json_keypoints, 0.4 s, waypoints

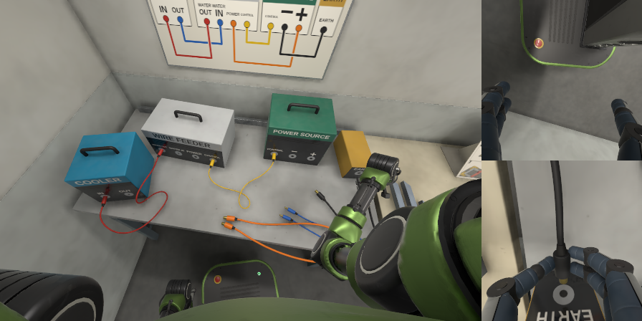R 403 -597 933, 13 -1 -99, 13 99 1, 15, tips 0 -16 144, 12 17 146, -12 16 146. L 36 215 653, -1 0 -100, -100 0 1, 126, tips 0 75 145, 12 -74 147, -12 -74 147. Base. Head -7 57. Camera 100 -10 1722, 54 -6 -84, -12 -99 0
{"right": {"points": [387.7, -596.3, 1052.2, 400.6, -614.8, 933.1, 405.3, -580.2, 933.3], "thumb": [0.0, -15.7, 143.7], "index": [11.5, 16.7, 146.1], "middle": [-11.5, 16.1, 146.4]}, "left": {"points": [38.2, 214.5, 772.8, -36.6, 214.8, 653.9, 109.5, 214.4, 651.7], "thumb": [0.0, 75.2, 145.4], "index": [11.5, -74.1, 146.5], "middle": [-11.5, -74.1, 146.5]}, "base": [0.0, 0.0, 0.000], "head": [-0.119, 1.001]}

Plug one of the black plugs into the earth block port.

{"right": {"points": [404.4, -599.4, 1046.8, 418.5, -611.4, 927.8, 421.3, -591.6, 927.8], "thumb": [0.0, 10.5, 130.5], "index": [11.5, -7.8, 134.6], "middle": [-11.5, -9.8, 134.4]}, "left": {"points": [38.2, 214.9, 772.7, -36.6, 215.0, 653.8, 109.5, 214.6, 651.6]}}
